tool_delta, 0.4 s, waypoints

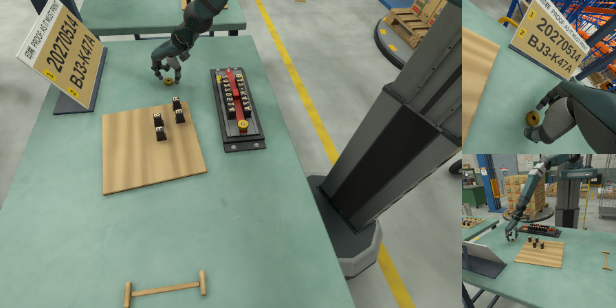R -182 530 695, 1 100 0, -95 1 31, 26, tips 15 19 124, 15 75 125, 7 44 74. Base. Camera 555, 3 80 60, 100 -4 0

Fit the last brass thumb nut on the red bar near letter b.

R500501511500500500491t500507500i500494500m500500500 B500500500
